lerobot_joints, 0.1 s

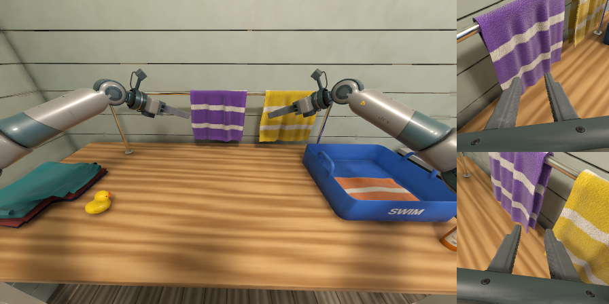R joints 91 49 -69 90 -84 50 -6, 796 -199 291, 62 63 -47, 72 -70 0, 39. L joints 96 50 -77 92 97 -45 -3, 791 195 291, 63 -62 -47, -70 -71 0, 39. Torso joints 558. Base. Head 0 32. Camera 146 2 505, 85 0 -53, 0 -100 0
{"right_j1.pos": 91.2, "right_j2.pos": 49.0, "right_j3.pos": -69.2, "right_j4.pos": 89.6, "right_j5.pos": -83.9, "right_j6.pos": 49.9, "right_j7.pos": -6.0, "right_grip.pos": 31, "left_j1.pos": 96.2, "left_j2.pos": 50.2, "left_j3.pos": -77.2, "left_j4.pos": 91.9, "left_j5.pos": 96.7, "left_j6.pos": -45.1, "left_j7.pos": -2.6, "left_grip.pos": 31, "t1.pos": 558.1, "forward.pos": 0.0, "left.pos": 0.0, "turn_left.pos": 0.0, "pan.pos": -0.1, "tilt.pos": 32.0}

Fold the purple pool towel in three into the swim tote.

{"right_j1.pos": 91.2, "right_j2.pos": 49.1, "right_j3.pos": -69.2, "right_j4.pos": 89.6, "right_j5.pos": -83.8, "right_j6.pos": 49.9, "right_j7.pos": -6.1, "right_grip.pos": 31, "left_j1.pos": 96.3, "left_j2.pos": 50.1, "left_j3.pos": -77.2, "left_j4.pos": 92.0, "left_j5.pos": 96.5, "left_j6.pos": -45.1, "left_j7.pos": -2.4, "left_grip.pos": 31, "t1.pos": 558.1, "forward.pos": 1.7, "left.pos": 38.5, "turn_left.pos": 0.1, "pan.pos": -0.1, "tilt.pos": 32.0}
